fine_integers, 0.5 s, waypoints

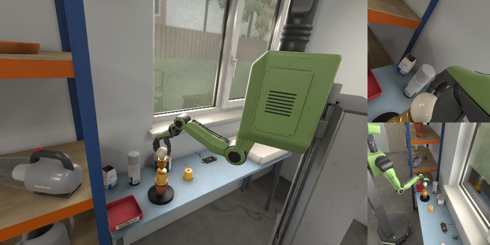R 532 -167 301, 0 0 -100, 100 -4 0, 66, tips 15 6 124, 21 87 125, 3 87 125, -13 87 121. Base. Camera 55 555 812, 42 -83 -36, -88 -47 7
53209,-16717,30079,22620,21768,18,6568,1537,637,12446,2145,8728,12538,344,8681,12521,-1296,8727,12129,0,0,0

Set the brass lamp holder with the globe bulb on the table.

53266,-16693,30063,22626,21770,25,5559,1537,1137,12446,2145,8228,12538,444,8181,12522,-1296,8227,12129,-3,0,1
